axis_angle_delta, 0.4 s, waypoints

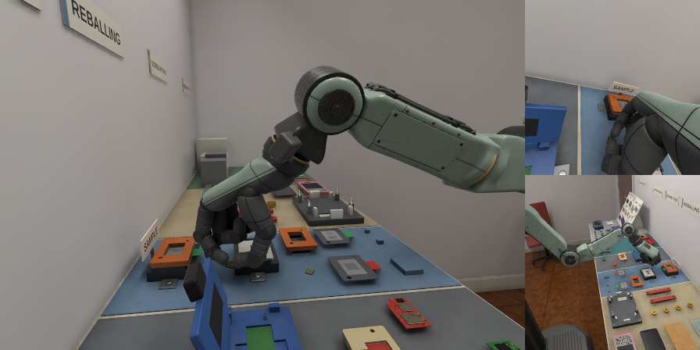R 729 -66 27, 5 8 -100, 76 -65 -2, 0, tips 22 42 128, 25 70 130, 8 52 80, -14 51 71. Base. Camera 764 299 234, -21 -96 -20, -98 22 -2

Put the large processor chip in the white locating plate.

position: -1.0 -1.2 0.4; rotation: -0.02 0.01 -1.00 17.5; thumb: 0.0 0.2 -0.1; index: 0.0 -0.3 -0.1; middle: 0.0 0.0 0.0; ring: 0.0 0.0 0.0
base: 0.0 0.0 0.0
